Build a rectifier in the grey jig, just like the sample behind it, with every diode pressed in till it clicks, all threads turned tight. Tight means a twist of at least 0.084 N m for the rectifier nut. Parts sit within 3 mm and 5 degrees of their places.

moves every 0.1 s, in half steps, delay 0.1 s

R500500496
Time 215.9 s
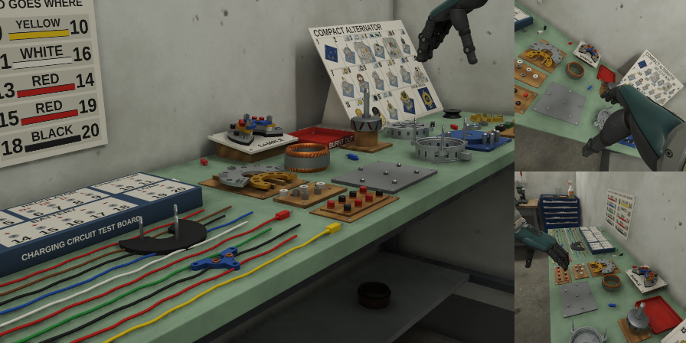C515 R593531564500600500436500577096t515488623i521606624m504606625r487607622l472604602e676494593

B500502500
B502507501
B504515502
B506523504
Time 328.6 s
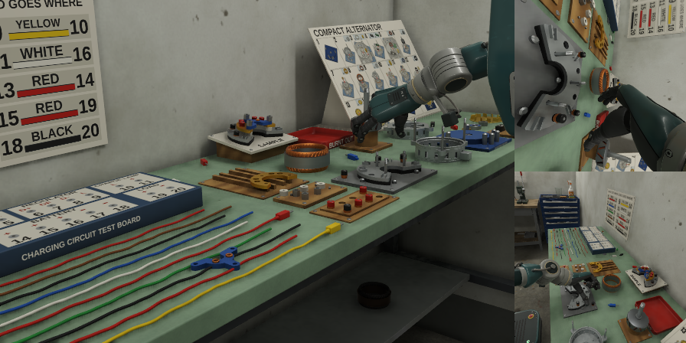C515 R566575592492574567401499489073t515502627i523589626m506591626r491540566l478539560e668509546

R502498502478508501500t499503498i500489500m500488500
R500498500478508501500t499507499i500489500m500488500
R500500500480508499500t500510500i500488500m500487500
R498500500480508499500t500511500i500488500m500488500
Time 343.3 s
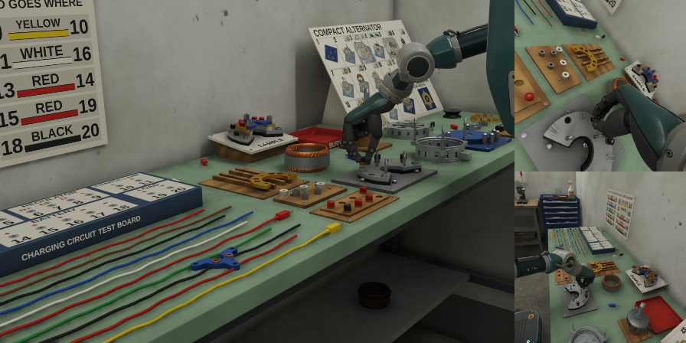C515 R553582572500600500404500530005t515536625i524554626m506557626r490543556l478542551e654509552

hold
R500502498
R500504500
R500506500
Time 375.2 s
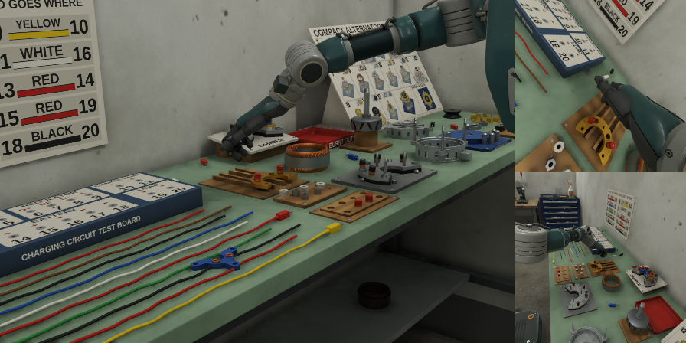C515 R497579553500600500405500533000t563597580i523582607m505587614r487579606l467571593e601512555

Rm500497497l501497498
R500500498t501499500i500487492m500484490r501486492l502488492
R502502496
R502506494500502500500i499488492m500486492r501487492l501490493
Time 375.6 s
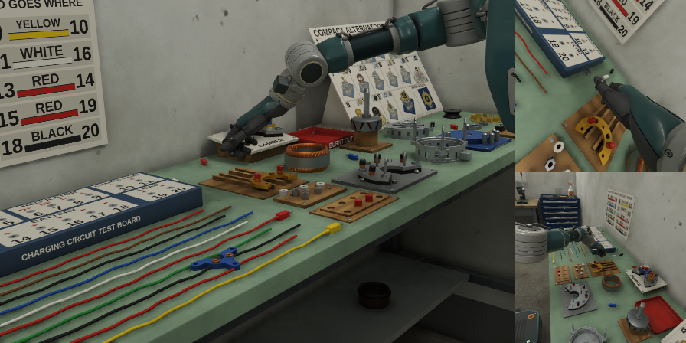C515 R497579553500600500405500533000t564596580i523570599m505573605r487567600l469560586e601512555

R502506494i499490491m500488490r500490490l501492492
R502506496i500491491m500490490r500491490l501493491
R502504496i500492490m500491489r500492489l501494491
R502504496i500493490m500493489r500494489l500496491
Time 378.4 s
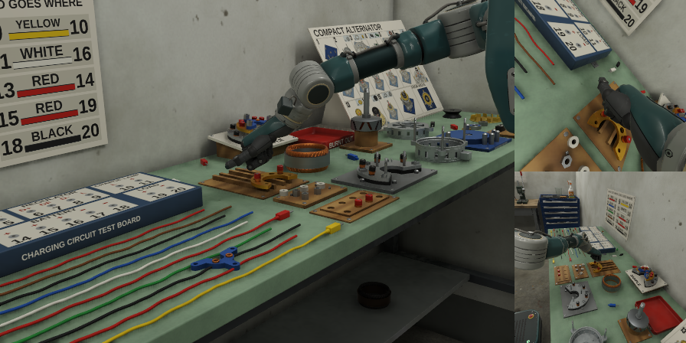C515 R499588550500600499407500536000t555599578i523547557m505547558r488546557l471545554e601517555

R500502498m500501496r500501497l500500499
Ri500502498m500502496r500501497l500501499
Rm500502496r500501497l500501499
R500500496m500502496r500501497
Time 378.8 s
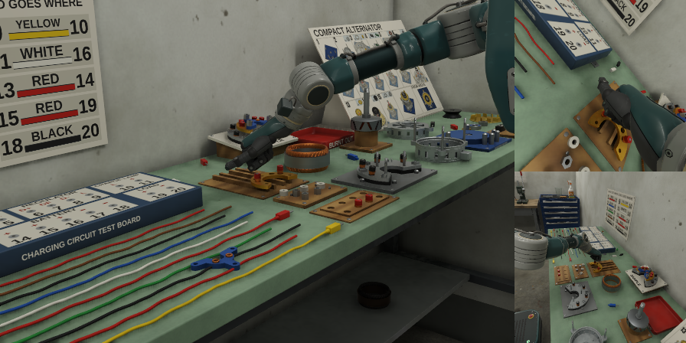C515 R499589550500600499407500536000t555599578i523547556m505546556r488545555l471546553e601518555

Rr500501497l500500499
Rr500501497
R502500496r500501497l500500499
R500506496r500501497l500500499
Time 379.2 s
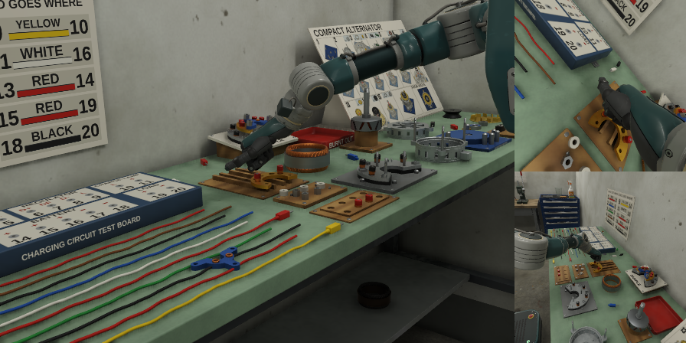C515 R499589550500600500407500536000t555599578i523547556m505545553r488544552l471545553e601518555

R500510496r500502497
R500512496r500502497l500501499e492502498
R502520496r499502497l500501499e492506498
R502536496r499502497e494516496
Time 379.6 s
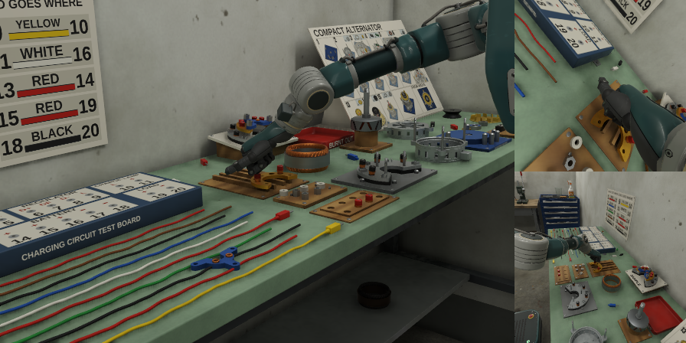C515 R499591550500600500407500536000t555599578i523547556m505545553r488543549l471545552e600518554

R506542496r499502497
R508538498r500502497l499500498
hold
hold
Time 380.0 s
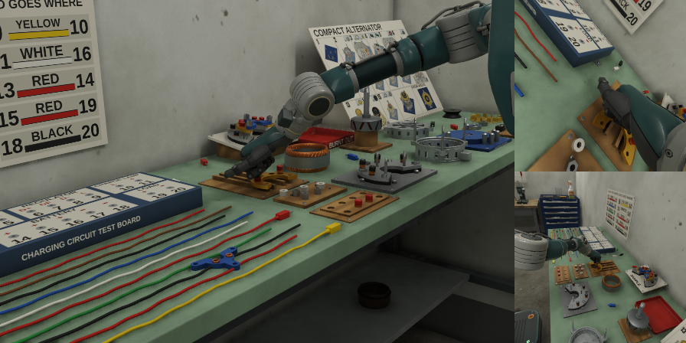C515 R498593550498600501407498536000t555599578i523547556m505544551r488542547l470544551e600520554

hold
R510518495l500501498
R510502497
R508482500
R512464505
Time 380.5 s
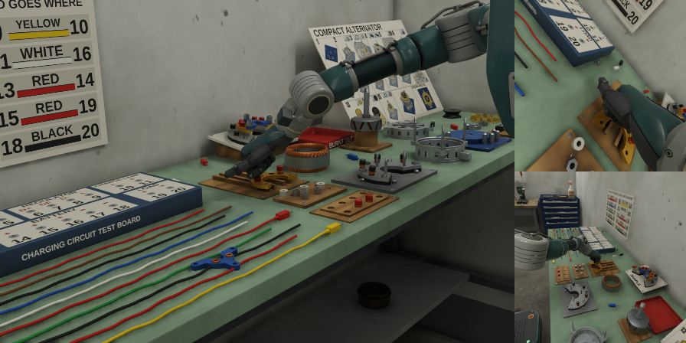C515 R499592550500600500407500536000t555599578i523547556m505545553r488542547l470544550e600519554

R525466523l500501498
R542484542
R547496552e541490510
R541498548l500501498e538488508
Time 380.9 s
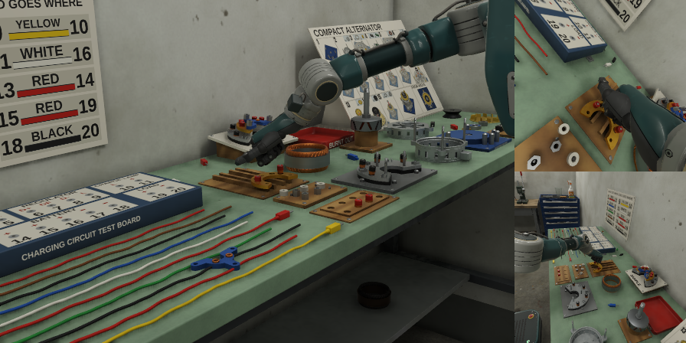C515 R506588558500600500407500536000t555599578i523547556m505545553r488542547l471544549e609516557

R530502535
R519506519
R508504508
R502502500l500501499
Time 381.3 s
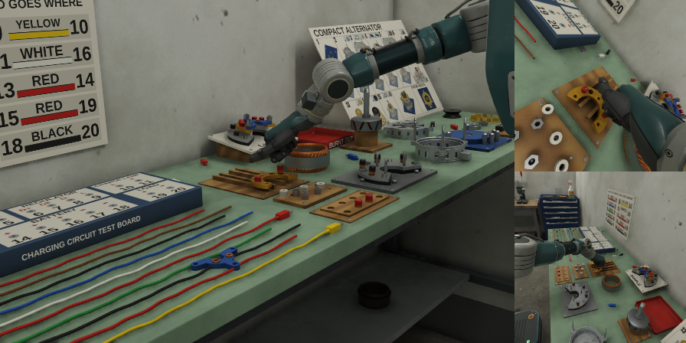C515 R511588564500600499407500536000t555599578i523547556m505545553r488542547l471543547e613515557

hold
hold
R502504498l499501499
R502508498
R500512498
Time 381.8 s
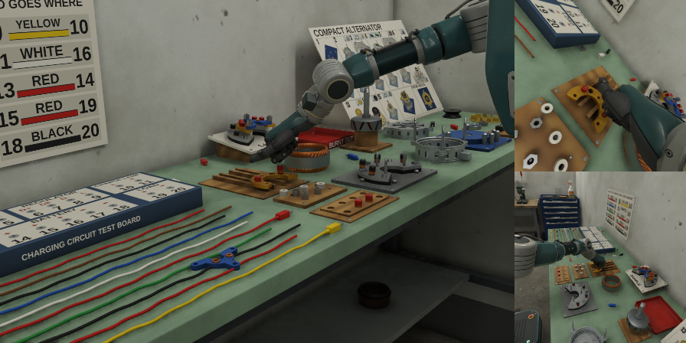C515 R511589564500600500407500536000t555599578i523547556m505545553r488542547l471543547e613516557

R500514498l500501499
R502530496
R504542496
R506540496l500501499
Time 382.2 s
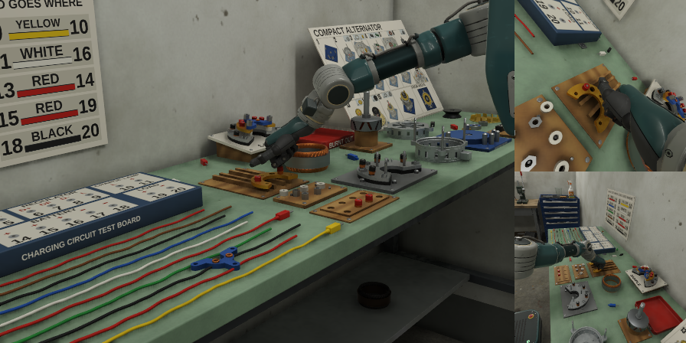C515 R510592564499600500407499536000t555599578i523547556m505545552r488542547l471543547e612518557

R508536498
hold
Rl500501499
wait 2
R510512493l499501499
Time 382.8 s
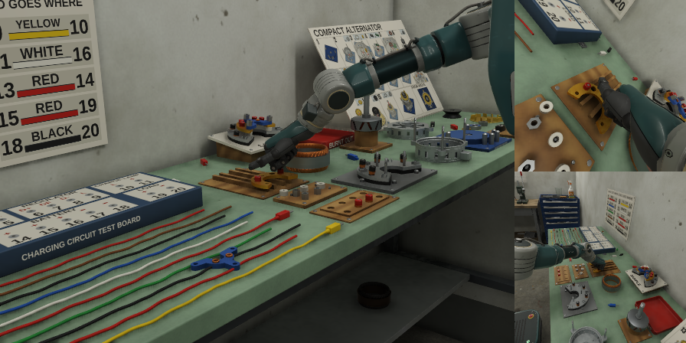C515 R510593564498600501407498536000t555599578i523547556m505544551r488542547l471543546e612518557

R508492496
R506462496e504476504
R502434496l500501499e508462506
R502432496
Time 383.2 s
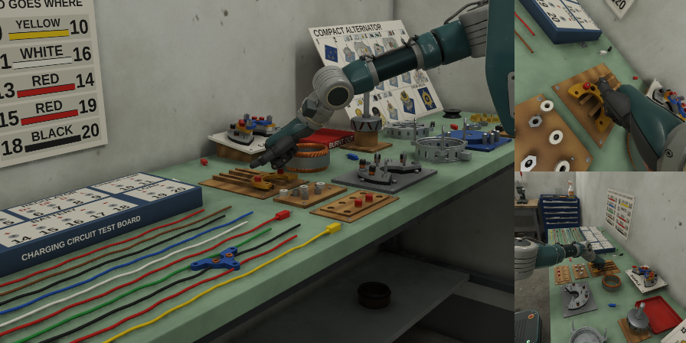C515 R511588564500600500407500536000t555599578i523547556m505545553r488542547l470543545e613514558

R502454496
R500474496l500501499
hold
R500498498
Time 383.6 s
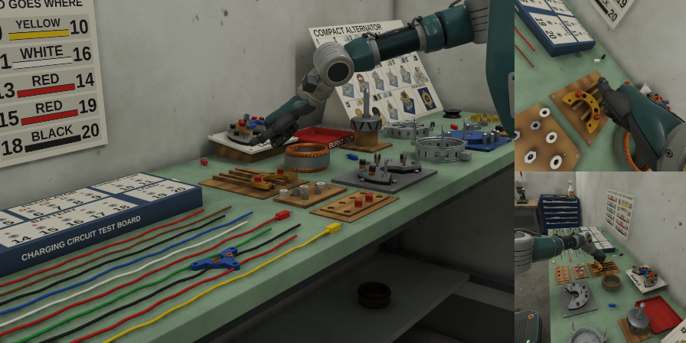C515 R511580564500600500407500536000t555599578i523547556m505545553r488542547l471543545e614511558

Rl500501499
R504500496
R520502493502504500500
R540504490502510500500l500501499
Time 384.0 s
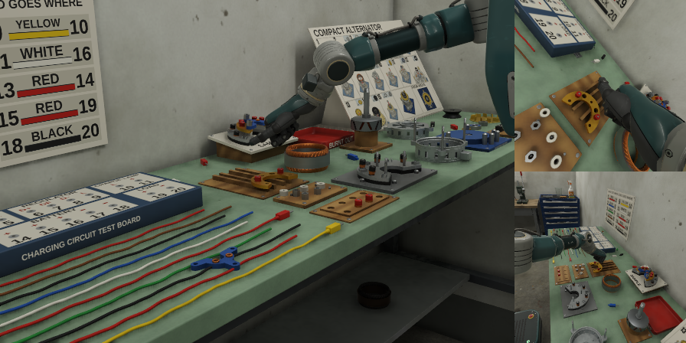C515 R512580564500600500407500537000t555599578i523547556m505545553r488542547l471543545e616511558

R565506483500514500500
R583508480500518500500
R595510477500520500500
R599510477500522498500l499501499e580502492
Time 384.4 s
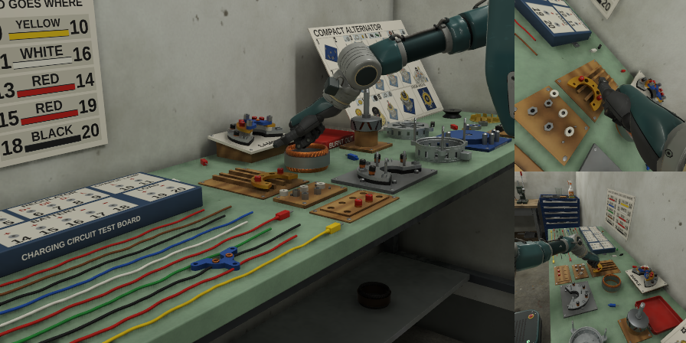C515 R529582560500600500412499548000t555599578i523547556m505545553r488542547l471543544e631512558

R599510477500522498500e579498488
R597510475500520500500e583496484
R591510477500520500500
R581510480500518498500
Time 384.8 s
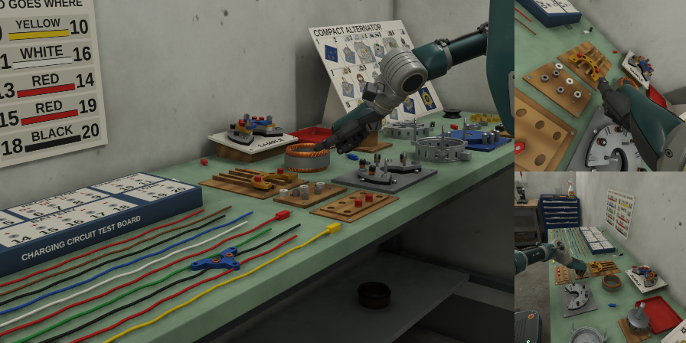C515 R547584556499600500420499560000t555599578i523547556m505545553r488542547l470543544e644512556

R551520485500512498500
R524526493
R506518496
R502506498
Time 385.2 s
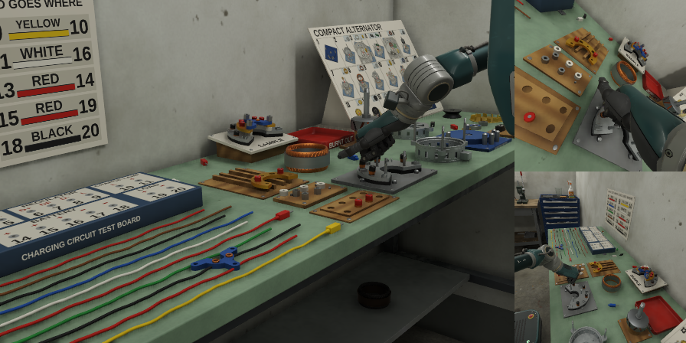C515 R557588554500600500425500566000t555599578i523547556m505545553r488542547l470543544e653513553

R500500496500500500500
hold
hold
R500504498
R500510496
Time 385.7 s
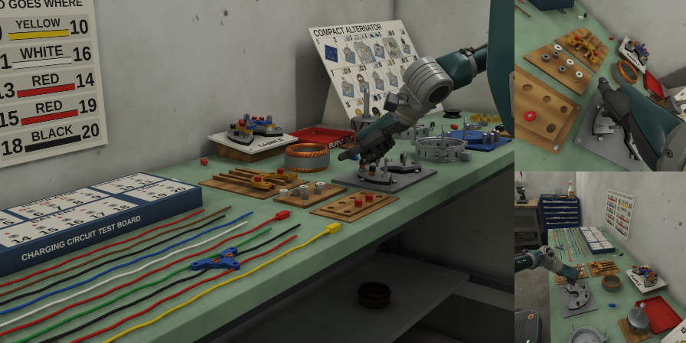C515 R557589554500600500425500566000t555599578i523547556m505545553r488542547l470543544e653513553

R500512496
R500514496
R500528496
R502542496
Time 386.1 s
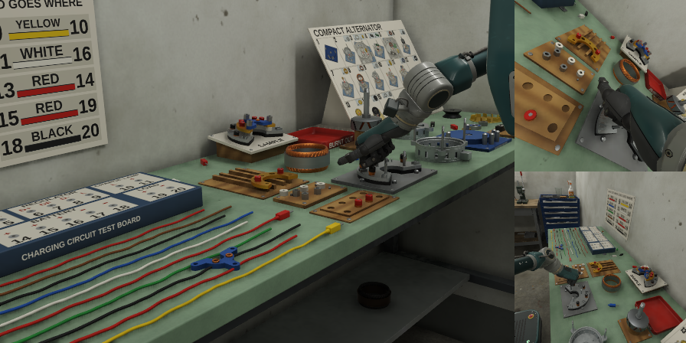C515 R556591554499600501424499566000t555599578i523547556m505545552r488542547l470543544e652514553

R508542496
R512538495
hold
hold
R512522495
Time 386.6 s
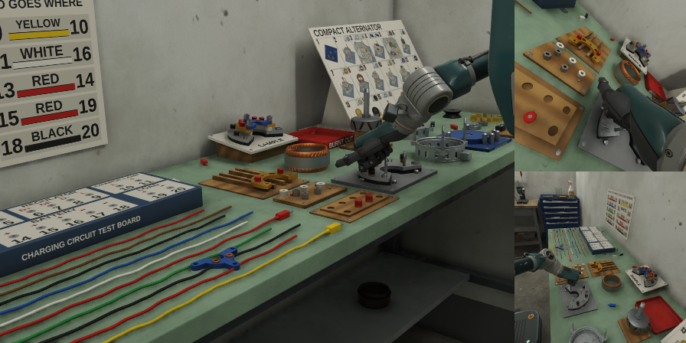C515 R555592554498600503424497565000t555599578i523547556m505544551r488542547l470543544e651515553

R510504495
R508482498
R504462504
R497458524498496500500
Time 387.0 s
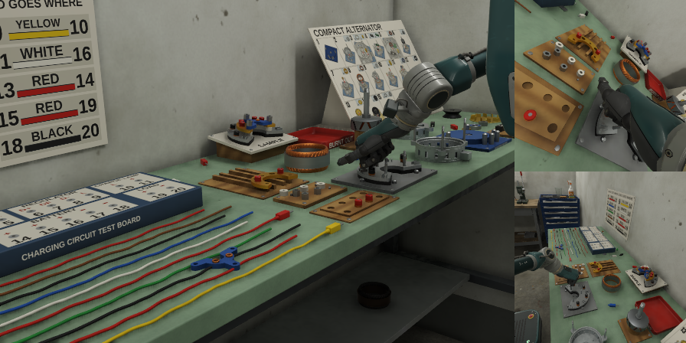C515 R557588555500600500425500566000t555599578i523547556m505545553r488542547l470543544e653514553

R490472545500490500500
R487488559500488500500e498482502
R489500557500490500500
R492512536500494500500
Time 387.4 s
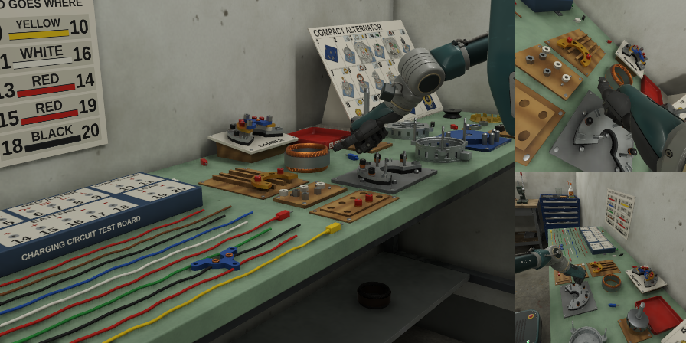C515 R555585566500600500420500560000t555599578i523547556m505545553r488542547l470543544e653510553

R499522514
R500516500
hold
hold
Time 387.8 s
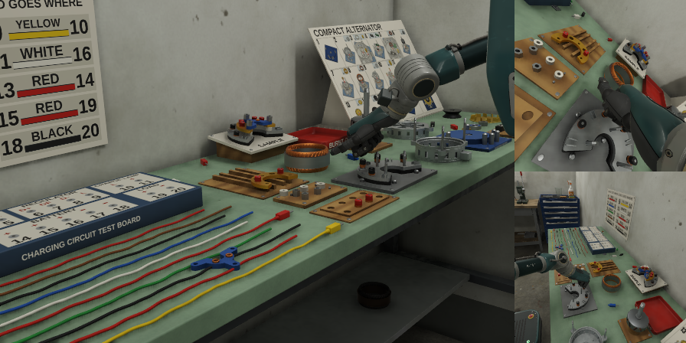C515 R554588568501600500419501559000t555599578i523547556m505545553r488542547l470543544e652511553

hold
R500504498
R502510500
R500512500
R500514498
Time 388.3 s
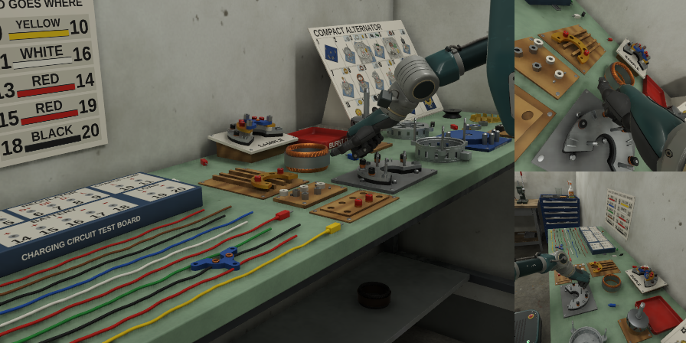C515 R554590568501600500419500559000t555599578i523547556m505545553r488542547l470543544e652512553

R502528496
R506544496500500500500
R508542494
hold
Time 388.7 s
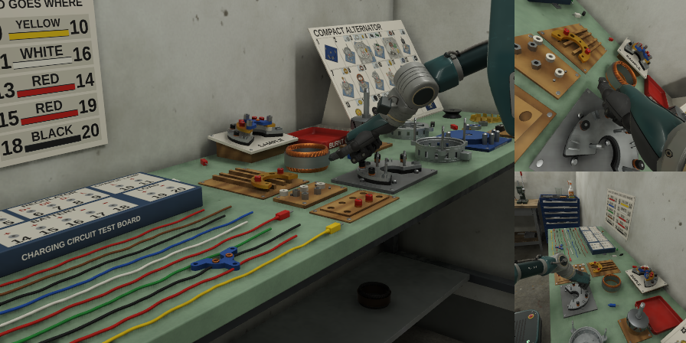C515 R553592569498600502419498559000t555599578i523547556m505545551r488542547l470543544e650513554

hold
R512516493
R512496495
R510472497496498498500
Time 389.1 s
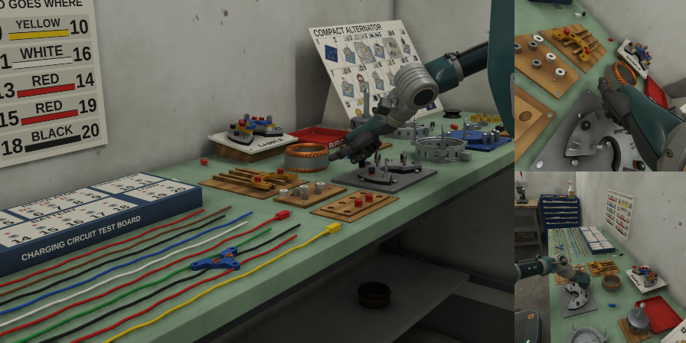C515 R553592568500600501419499559000t555599578i523547556m505545552r488542547l470543544e651513554

R508454502498492500500
R508460506500474500500
R512480509500456498500
R515494515498448500500
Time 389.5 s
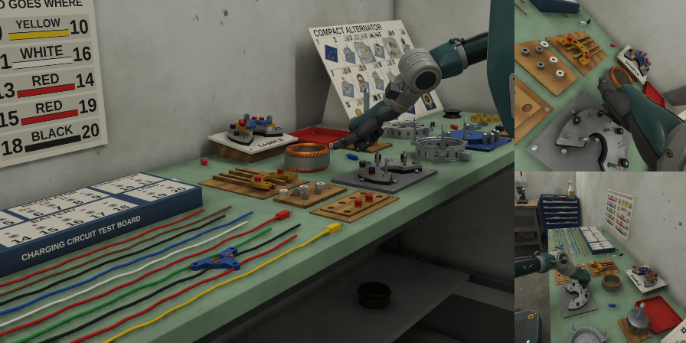C515 R556585570501600500410501543000t555599578i523547556m505545553r488542547l470543544e656510552

R515498517498446502500
R515498517500446500500
R515498515500446500500
R515498515500446500500e488502505
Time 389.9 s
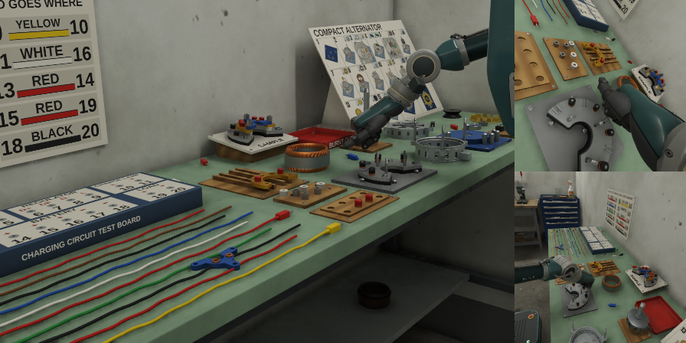C515 R559585574501600500400501506000t555599578i523547556m505545553r488542547l470543544e657509551

R515500515500444502500e482504507
R515498517500442502500e474510509
R515498515500442500500e467514512
R515498515500444500500e465508512
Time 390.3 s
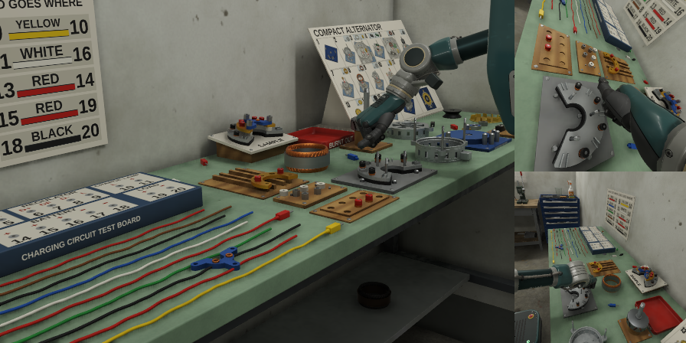C515 R563585579501600500406500465000t555599578i523547556m505545553r488542547l470543544e652511553

R515498515500444502500
R515500517500444500500
R515502515500446500500
R511512509500460500500
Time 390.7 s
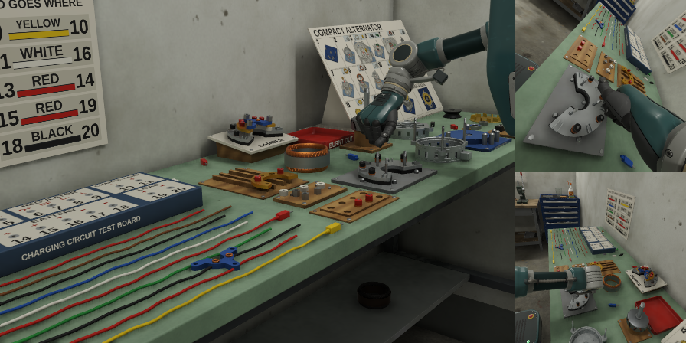C515 R565585582500600500424500435000t555599578i523547556m505545553r488542547l470543544e646512555

R508520504500480500500
R504518500
R502508498502498498500
R500498498
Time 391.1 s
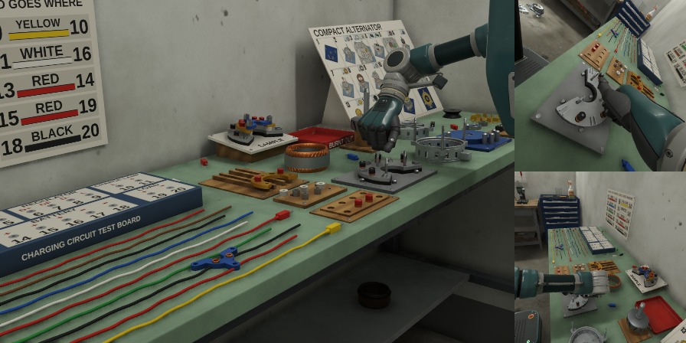C515 R567588584500600500434500425000t555599578i523547556m505545553r488542547l470543544e640515556

hold
hold
R502504496
R504508496
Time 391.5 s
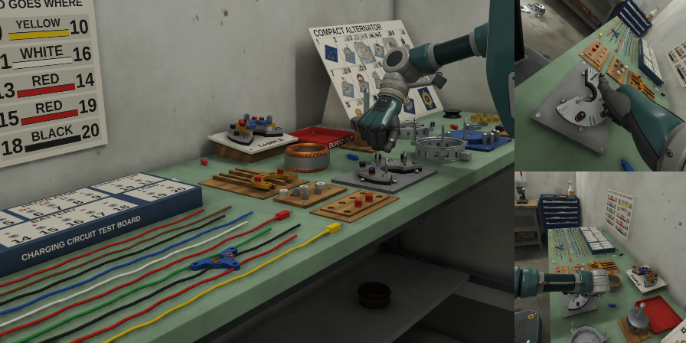C515 R567588584500600500434500425000t555599578i523547556m505545553r488542547l470543544e640515556

R504512496
R502512498
R502526498
R502542498
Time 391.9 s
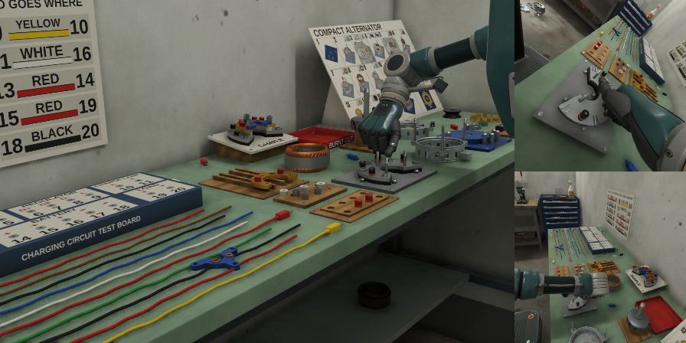C515 R567591584500600500434500425000t555599578i523547556m505545553r488542547l470543544e640516556

R506542498
hold
hold
R508516500
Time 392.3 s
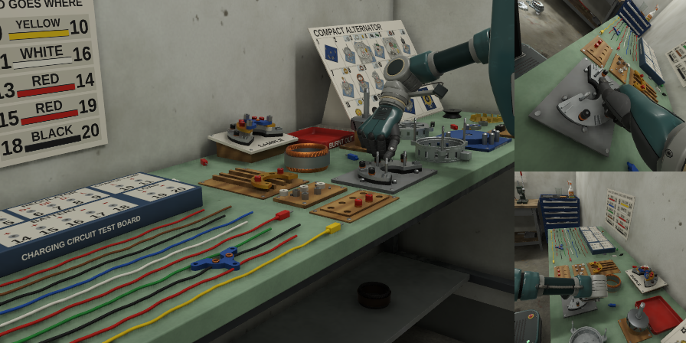C515 R566593583498600500434499425000t555599578i523547556m505544551r488542547l470543544e638517556

R508498500e502490500
R506476498
R508456496
R528454491
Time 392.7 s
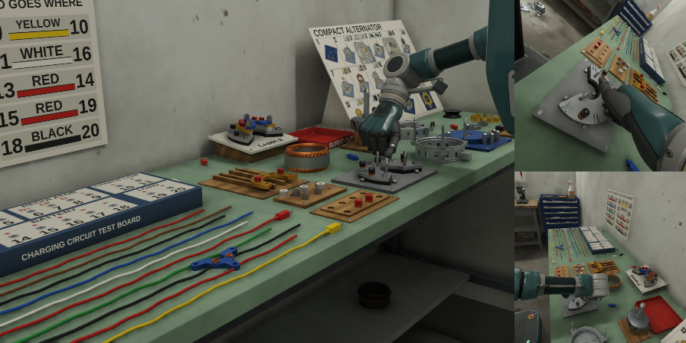C515 R567590584500600500434500425000t555599578i523547556m505545553r488542547l470543544e639516556

R551470487
R564488489
R562500491
R540514494
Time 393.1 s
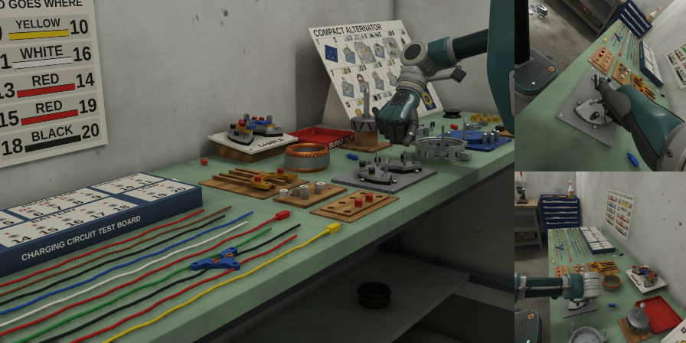C515 R580585582500600500434500425000t555599578i523547556m505545553r488542547l470543544e652512553

R516520495
R502516496
hold
hold
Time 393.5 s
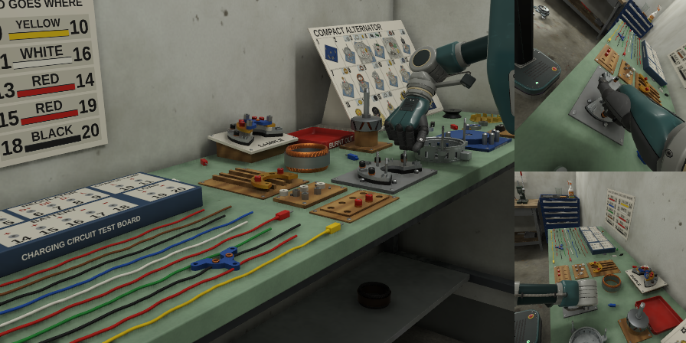C515 R581588582500600500434500425000t555599578i523547556m505545553r488542547l470543544e652513553

hold
R502504498
R502510498
R500512498
R500514496
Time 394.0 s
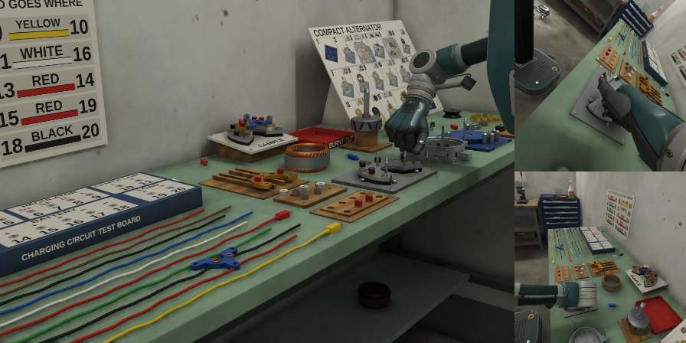C515 R582590582500600500434500424000t555599578i523547556m505545553r488542547l470543544e652514553

R502528498
R504542498e484510505
R504540498
hold
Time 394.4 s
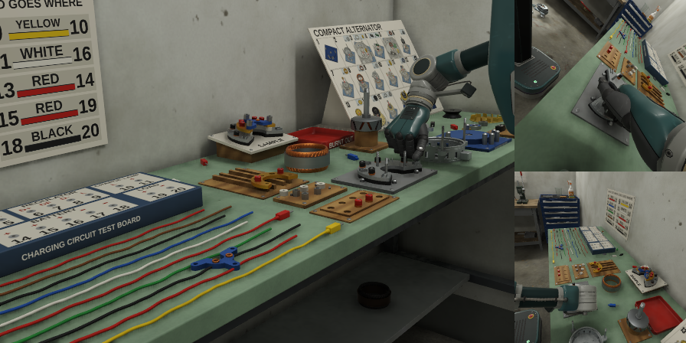C515 R581593582499600500434499425000t555599578i523547556m505544550r488542547l470543544e651514553

hold
hold
R506510500
R506490498
R504460498
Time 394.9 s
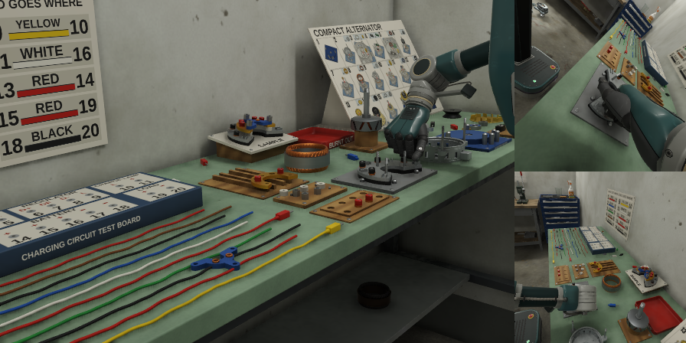C515 R581592582499600501434500425000t555599578i523547556m505545552r488542547l470543544e651514553

R500434494
R500432494
R500452494
R500474498
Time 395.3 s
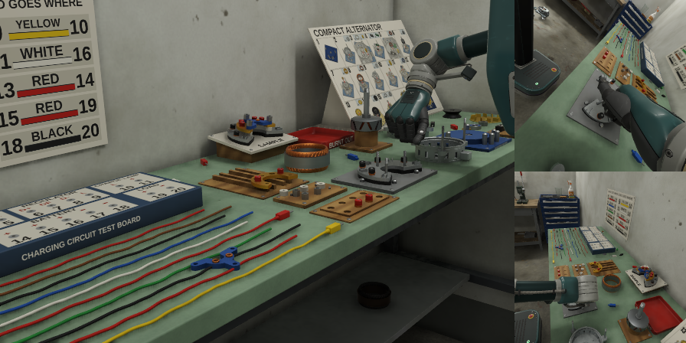C515 R582581582500600500434500425000t555599578i523547556m505545553r488542547l470543544e654511552

hold
hold
hold
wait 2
R486502493500488500500
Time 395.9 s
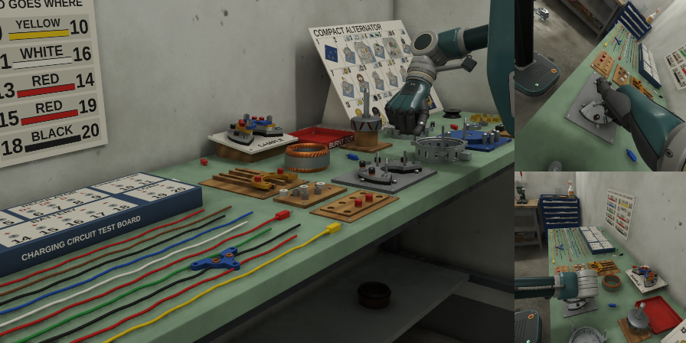C515 R582579582500600500434500425000t555599578i523547556m505545553r488542547l470543544e654510552

R471506489500472500500
R457508488500460500500e435506519
R451508486500454500500e419506522
R447508485500450500500
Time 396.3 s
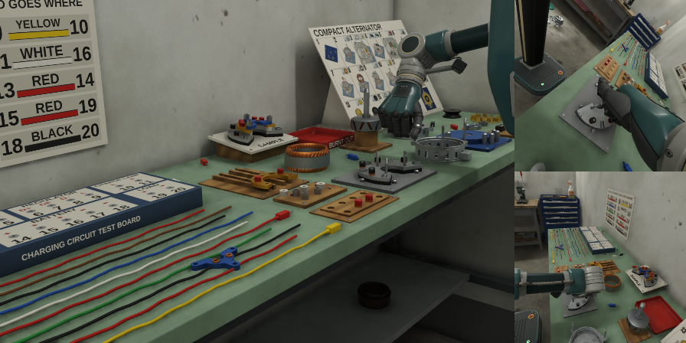C515 R576581581500600500448500414000t555599578i523547556m505545553r488542547l470543544e646511555

R447508483500448500500
R449510483500450500500
R449510485500450500500
R451510484500450500500
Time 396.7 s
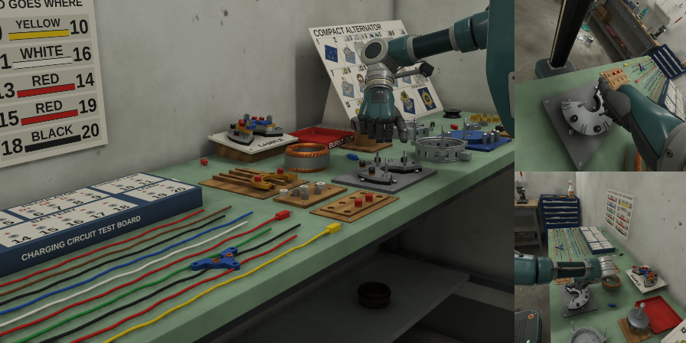C515 R564583578500600500488500401000t555599578i523547556m505545553r488542547l470543544e624514558

R455512486500454500500e414508494
R469520490502470500500
R486522495
R500516496
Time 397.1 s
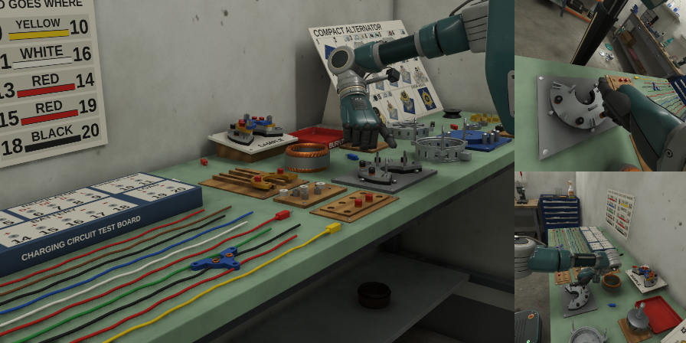C515 R555587576500600500515500401000t555599578i523547556m505545553r488542547l470543544e612516557

R502506498500500500500
hold
R500498496
hold
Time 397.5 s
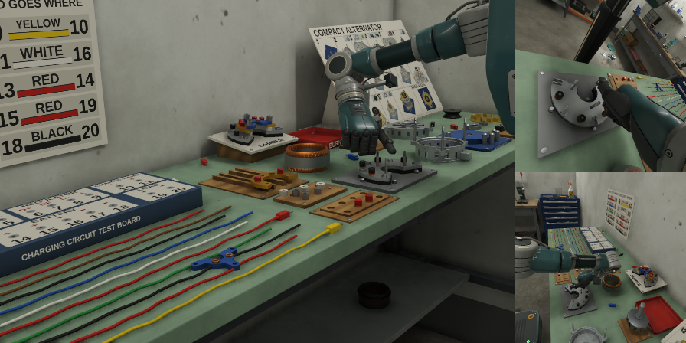C515 R556588576500600500516500401000t555599578i523547556m505545553r488542547l470543544e611517557

R500502496
R500508494
R500512494
R502514494
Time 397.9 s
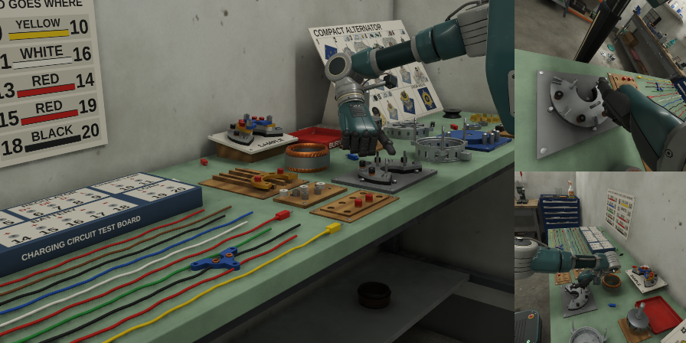C515 R555590576500600500516500401000t555599578i523547556m505545553r488542547l470543544e611518557

R502532496
R500546498
R502546500
R502538500
